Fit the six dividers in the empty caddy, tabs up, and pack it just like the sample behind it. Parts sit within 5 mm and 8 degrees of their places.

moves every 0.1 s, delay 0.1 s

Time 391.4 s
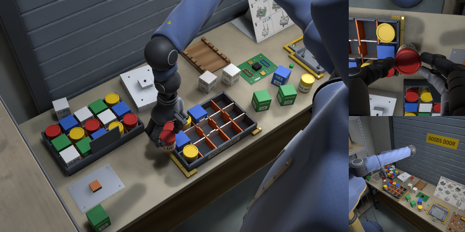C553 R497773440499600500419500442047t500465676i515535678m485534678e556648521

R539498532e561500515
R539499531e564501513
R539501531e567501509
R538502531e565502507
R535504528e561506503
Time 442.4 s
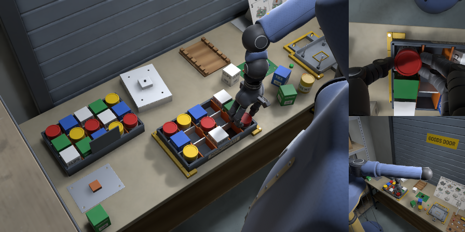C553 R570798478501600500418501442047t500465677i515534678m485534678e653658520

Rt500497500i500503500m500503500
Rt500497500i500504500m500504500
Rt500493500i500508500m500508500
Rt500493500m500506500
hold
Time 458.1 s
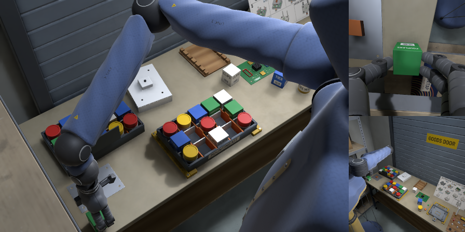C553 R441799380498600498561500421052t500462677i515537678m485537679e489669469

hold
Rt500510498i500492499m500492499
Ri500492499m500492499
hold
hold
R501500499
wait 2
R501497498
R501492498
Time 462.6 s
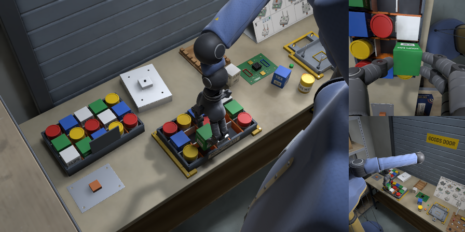C553 R531782450498600498558500419050t500464676i515536678m485536678e594652529

R500520499
R501519498e504511500
R500520498e501510500
R500520498e502511500
R500515499
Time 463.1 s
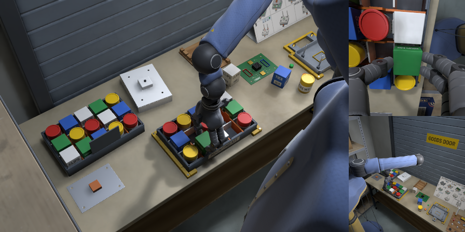C553 R530793450498600497558499419050t500464676i515536678m485536678e592658528

R501509499
hold
hold
hold
R500499498
hold
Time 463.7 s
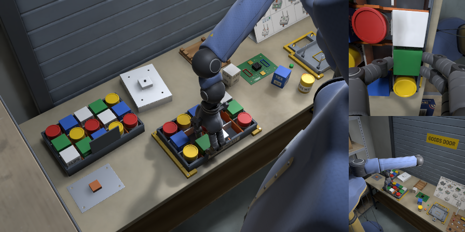C553 R531798450498600497558499419050t500464676i515536678m485536678e591661528

hold
R500498499t500504499i500496499m500496499
Rt500499500i500499500m500499500
Rt500499500i500502500m500502500
R501498498t500498500i500503500m500503500
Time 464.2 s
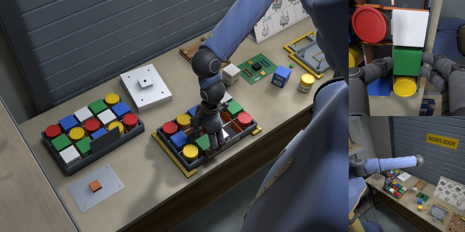C553 R530798450498600497558499419051t500463676i515536678m485536678e591661528

Rt500497500i500504500m500504500
Rt500493500i500506500m500506500
Rt500494500
R500498499i500503500m500503500
R500495499
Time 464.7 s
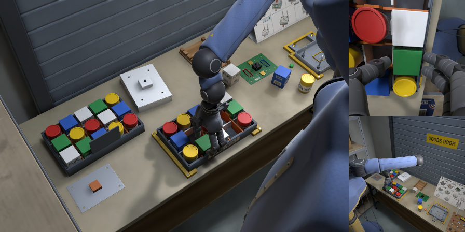C553 R531797450498600497558499419064t500456676i515542678m485542678e591661528

R501491499
R503485501
R505480503500499500500t500497500i500503500m500503500
R511478509500498500500
R518479516501497500500i500503500m500503500e540486501
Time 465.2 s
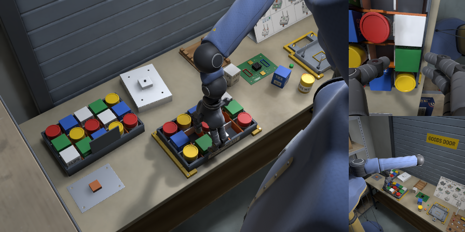C553 R532792451497600497559499419067t500455676i515544678m485544678e595658529

R524482523501497500500e553487500
R530487529501497500500e565490497
R534493534500497499500e572495493
R536497536500496499500e573498488
R537498537501496500500e573500483
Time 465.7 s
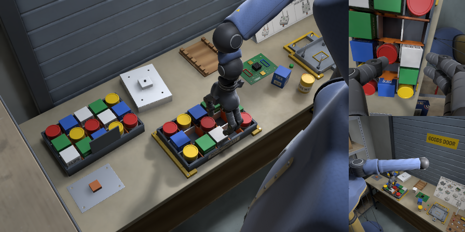C553 R545784465498600498563500423071t500452676i515546678m485546678e624652527

R536499537501496500500e570500480
R536499537501497499500
R537498537501497499500
R537500537501496500500
R537498537502496500500
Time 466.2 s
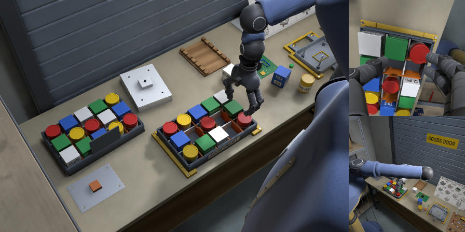C553 R566784486499600498569499427072t500452676i515546678m485546678e660653517

R537498537502497500500
R537499537501497499500
R536499537501496499500
R536499537501496500500e534506474
R536499537502497500500e532506475
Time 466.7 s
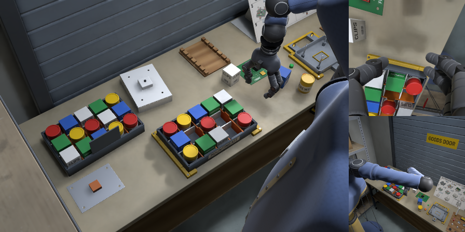C553 R586784507499600498574499433072t500452676i515546678m485546678e685655502

R537500537502497500500e526504478
R537502536501496499500e521503482
R535505536501496499500e516502486
R531509532501497500500e510499491
R527512527502497500500e506500494
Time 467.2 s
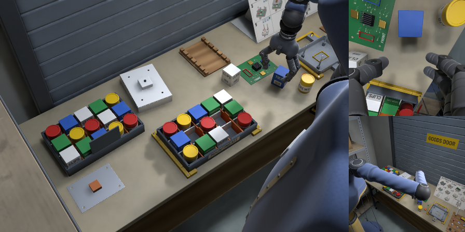C553 R606786528499600499579500438072t500452676i515546678m485546678e699657491

R520513520e503501497
R514512513501499499500e498500502
R507509507501499499500
R503505502
hold
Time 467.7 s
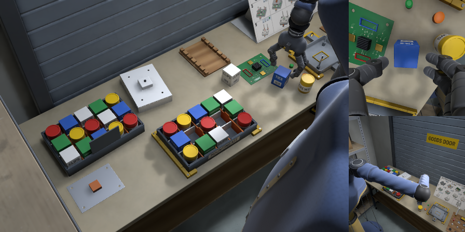C553 R616793538500600500581500441072t500452676i515546678m485546678e700657490

R500499499
hold
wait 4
R500497498
hold
hold
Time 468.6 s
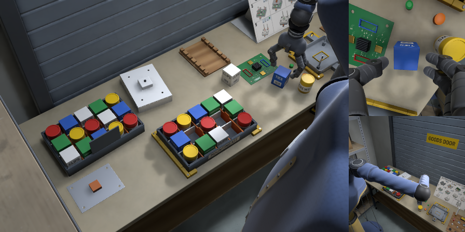C553 R616793539500600500581500441072t500452676i515546678m485546678e700657490

Rt500501500i500499500m500499500
R500500499t500502500
R500502499t500505500i500496500m500496500
R500503499t500502500i500498500m500498500
R500503499t500505500i500495500m500495500
R500503499t500500501i500499500m500499500
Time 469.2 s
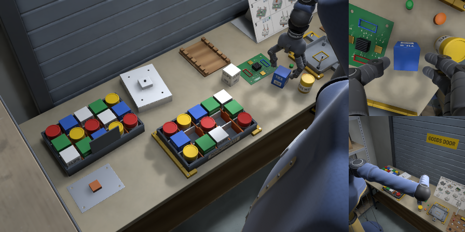C553 R616794539500600500581500441066t500456676i515544678m485544678e699657491

R500504499t500499500
R500504499t500498500
R500503499t500501500i500499500m500499500
R500503498t500510500i500491500m500491500
R500503498t500512500i500488500m500488500
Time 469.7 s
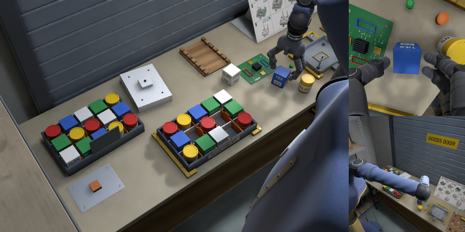C553 R616797539500600500581500441065t500456677i515543678m485542678e698656492

R500502499t500504500i500498500m500498500
Rt500503499i500498499m500498499
R500498499t500506498i500495499m500495499
Rt500509497i500492498m500492498
Rt500509498
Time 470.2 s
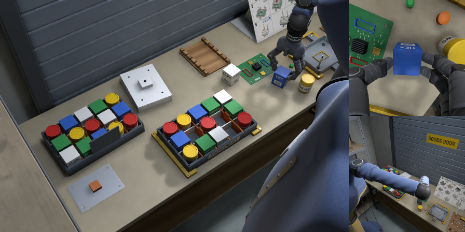C553 R616798539500600500581500441051t500463676i515537678m485537678e697656493

Rt500509498i500492498m500491498
Ri500492499m500492499
hold
R501497498
R501494498
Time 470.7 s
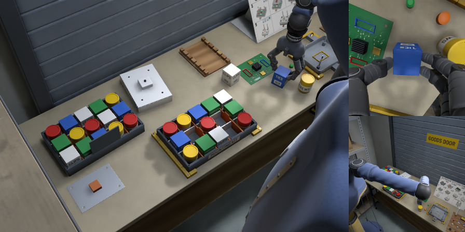C553 R616798539500600500581500441050t500464676i515536678m485536678e697656492

R500489498
R500481499
R500472498
R498463496e509502491
R496460492500501500500e509502491
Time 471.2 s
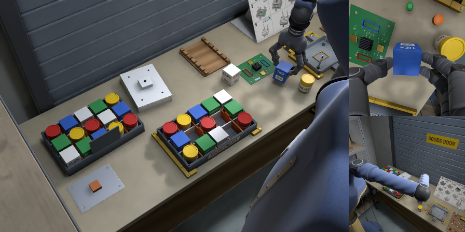C553 R616789539500600501581500441050t500464676i515536678m485536678e700656490

R490463486500502500500e504497496
R485470480499502499500e498490503
R477479472499503499500
R471488465499504499500
R467494461500505500500
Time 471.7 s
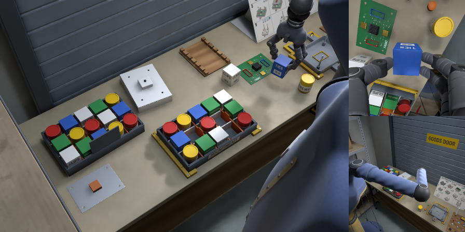C553 R608774528500600501578500438050t500464676i515536678m485536678e702653488

R466497458500505500500e484500515
R465498456499505500500e480502518
R465498456499506500500e477502520
R465499456499506500500
R465499456499505500500
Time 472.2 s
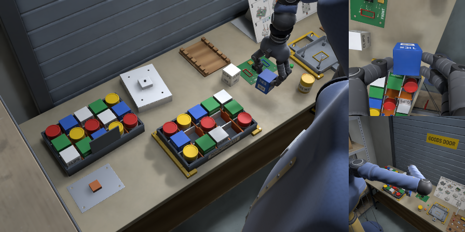C553 R589773506501600501571500430050t500464676i515536678m485536678e692653497

R466499456499505500500
R466499457500505500500
R466499457500505500500
R466500457499505500500
R468503460499505500500e448501524
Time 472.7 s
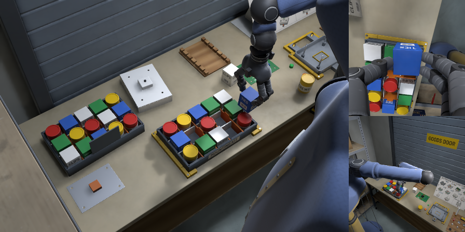C553 R570773483501600501564501423050t500464676i515536678m485536678e668653513

R472505465499504500500e452500520
R478506472499503500500
R485506479500503501500
R492504486
R497502492
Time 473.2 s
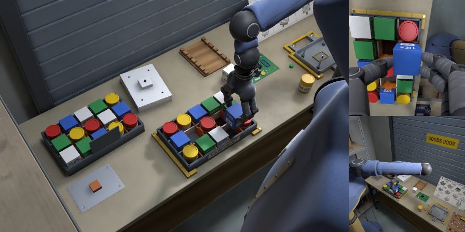C553 R558777469501600501559500419050t500464676i515536678m485536678e641654524

R499500496
hold
hold
R499506499499500500500
R499513500
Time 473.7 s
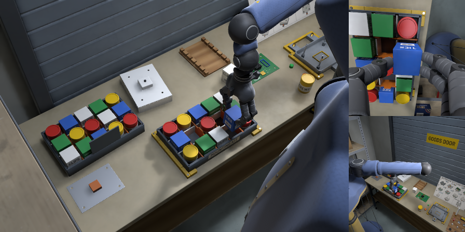C553 R556778468500600501559500419050t500464676i515536678m485536678e639655524

R500517500
R500519499500501501500
R500520499
R501520499
R500520498
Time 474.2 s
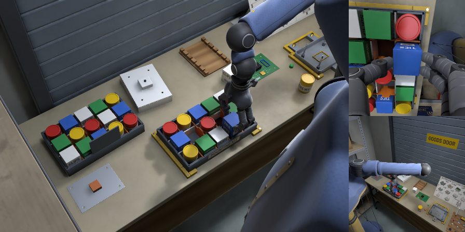C553 R556789468500600500558500418050t500464676i515536678m485536678e637658525

R500520498e497505500
R500516499
R501509499
R501503498
hold
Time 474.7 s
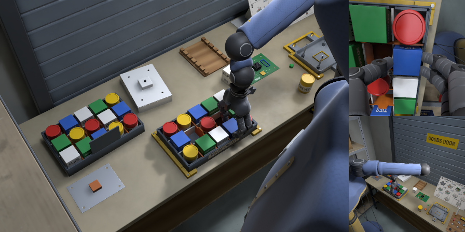C553 R556797468500600500558500418050t500464676i515536678m485536678e634661525

hold
R500498499t500507499i500494499m500494499
R500498499t500502500i500498500m500498500
Rt500499500i500501500m500501500
Rt500498500i500502500m500502500
Rt500497500i500503500m500503500
R500498498t500496500i500504500m500504500
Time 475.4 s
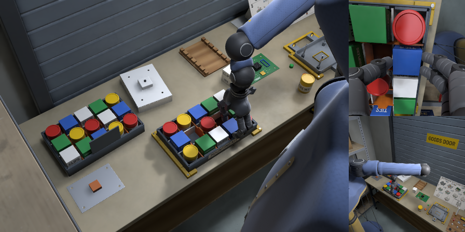C553 R556797468499600500558500418054t500461677i515537678m485538678e634661525

Rt500495500i500506500m500506500
hold
Rt500497500i500503500m500503500
R500498499
R500496499
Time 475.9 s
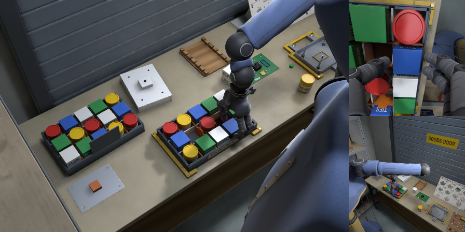C553 R556797468499600500558500418065t500456676i515543678m485543678e634661525

R501492499
R501486501
R501481505500499500500t500497500i500503500m500503500
R501478512
R502478520500499499500i500503500
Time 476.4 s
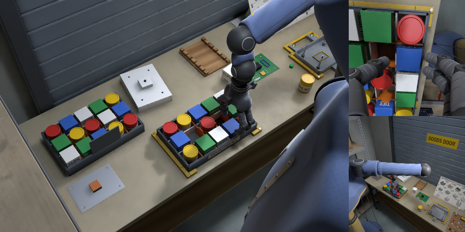C553 R557791470499600499559500419068t500454676i515544678m485544678e638659524

R503482529500498499500
R503486537500498500500m500501500
R504491545501498500500
R505496549501498500500
R505498550501498500500
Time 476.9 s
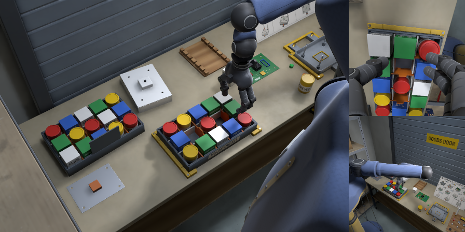C553 R558784490500600499561499421071t500453676i515546678m485546678e651655520

R504498551501498500500
R505499551501498500500
R504500550501498500500
R505503549501498500500
R505505547501498500500
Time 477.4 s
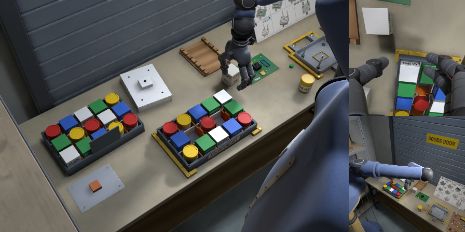C553 R561785518500600499564499424071t500453676i515546678m485546678e659654517

R504508542e497498502
R504511536501498500500e493498504
R503512527
R502512519
R501509510
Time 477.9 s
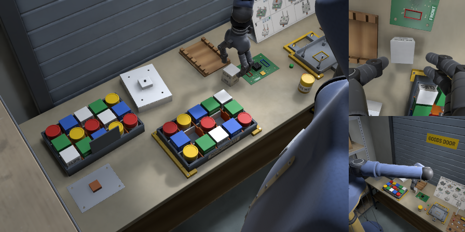C553 R563790538501600499567499426072t500452676i515546678m485546678e657653518

R500505504501499501500
hold
R501499498501500500500
hold
hold
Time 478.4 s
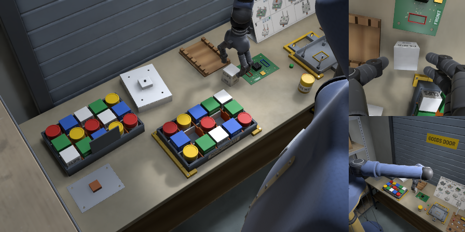C553 R563793541500600500567499426072t500452676i515546678m485546678e655654519

Rt500503500i500497500m500497500
R500501499
R500503499
R500504499t500503500i500497500m500497500
R500504499t500501500i500499500m500499500
R501504498
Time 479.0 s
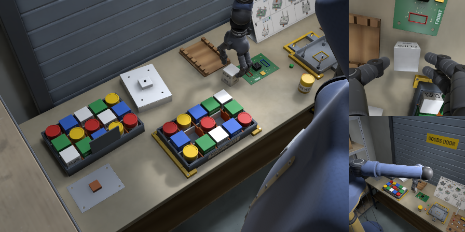C553 R563795541500600500567500426066t500455677i515543678m485543678e654654519

R501503498t500504500i500496500m500496500
R500503499t500512500i500488500m500488500
R500503499t500512500i500488500m500488500
R500502499t500501500i500499500m500499500
R500498499t500502499i500499499m500499499
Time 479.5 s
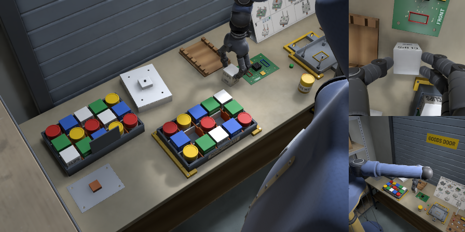C553 R563798541500600500567499426051t500463677i515536678m485536679e653655520

Rt500507497i500496498m500496498
Rt500509497i500494498m500494498
Rt500510498i500492499m500492499
Rm500492499
hold
hold
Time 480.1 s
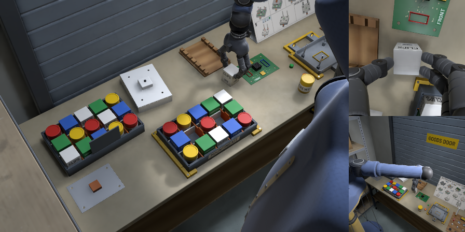C553 R563798541500600500567500426050t500464676i515536678m485536678e653655520

R501496498
R501493498
R500485499
R500477499
R500468497
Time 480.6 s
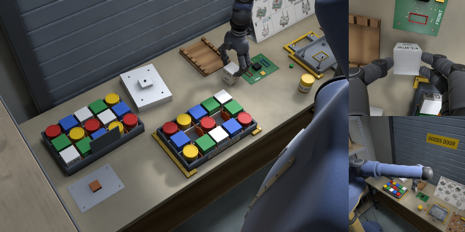C553 R563795541500600500567500426050t500464676i515536678m485536678e655655519

R499462494
R495462489
R492466482
R487474473500501499500
R482482466500502499500
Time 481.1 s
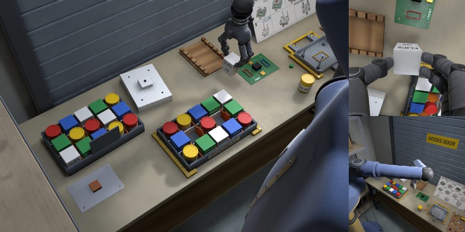C553 R560776536500600500567500426050t500464676i515536678m485536678e660652517

R479490459
R477496454499502500500e479499509
R475498452499502500500e475498510
R475498452500502500500e472499510
R476499451500502500500
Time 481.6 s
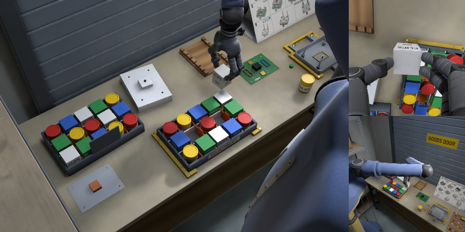C553 R548773513500600501564500423050t500464676i515536678m485536678e650651521

R476499450499502500500
R476498451499502500500
R476498451e461501509
R476499452500502500500e455500508
R475500452500502500500
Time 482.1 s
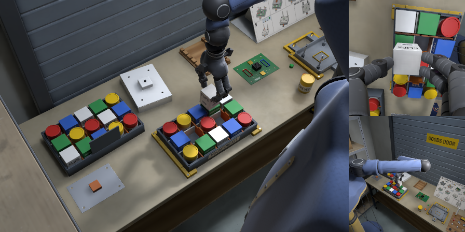C553 R535773487500600501561500421050t500464676i515536678m485536678e630652526

R477502454499502500500
R480504458
R484505466500501500500
R488505473500501500500e471505500
R491503482e481502499
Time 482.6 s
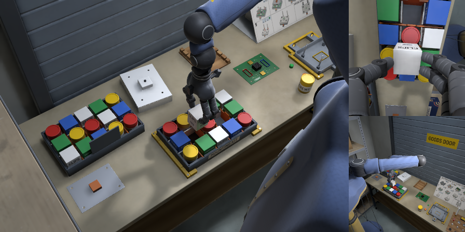C553 R523776466500600501559501419050t500464676i515536678m485536678e603655529

R495502489
R499501495
R500500497
hold
hold
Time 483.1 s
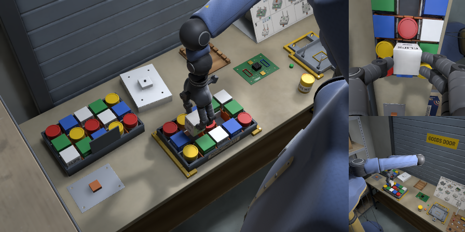C553 R521777462500600501559500419050t500464676i515536678m485536678e596656529

R500504498
R500510499499500500500
R500515499
R501517499
R501517499
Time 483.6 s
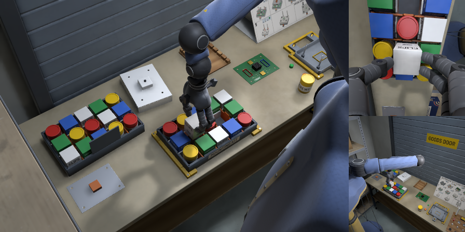C553 R521783462501600500559499419050t500464676i515536678m485536678e596658529

R500515498
R500515498
R500515499e501505500
R500512499e502504500
R501507499
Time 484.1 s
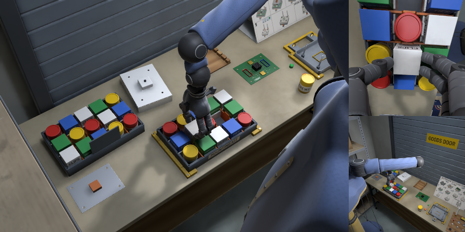C553 R521792462500600500559499419050t500464676i515536678m485536678e595663528

hold
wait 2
Rt500505499i500496499m500496499
R500498498t500499500i500499500m500499500
Rt500498500i500502500m500502500
Rt500498500i500503500m500503500
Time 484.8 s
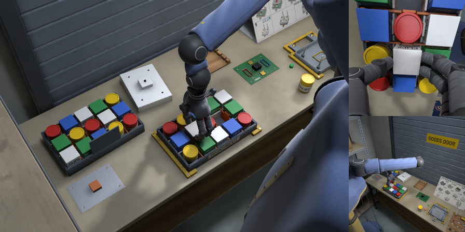C553 R521793462500600500559499419052t500462676i515536678m485536678e595664528

R500498499t500497500i500504500m500504500
Rt500497500i500504500m500504500
Rt500497500
R500498498t500498500
R501495498
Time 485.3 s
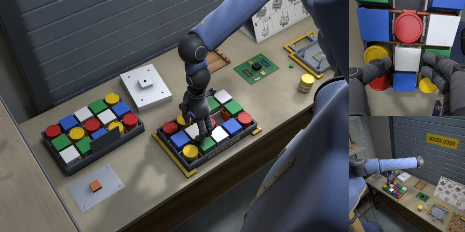C553 R521793462500600500559500419060t500458676i515541678m485541678e595664528

R502491500
R507487503
R514484505t500495500i500505500m500505500
R523483510
R531484516t500495500
